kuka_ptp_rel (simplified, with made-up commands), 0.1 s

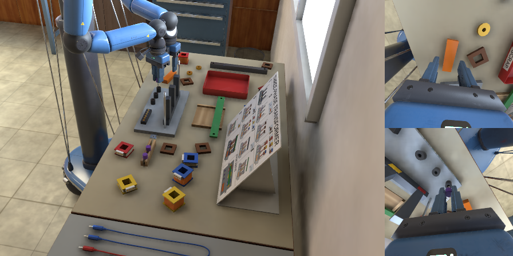R joints -46 -18 111 0 -93 -17, 250 -43 864, 0 0 -100, -89 46 0, 16. L joints -32 -23 111 0 -88 -70, 258 104 844, 0 0 -100, 98 -21 0, 47. Torso joints 801. Base. Camera 661 -1390 1672, -15 78 -61, 98 21 4

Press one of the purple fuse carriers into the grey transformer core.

R: PTP_REL {A1 0.19, A2 0.22, A3 -0.71, A4 0.00, A5 0.49, A6 -0.19}
R: GRIP(0.0)
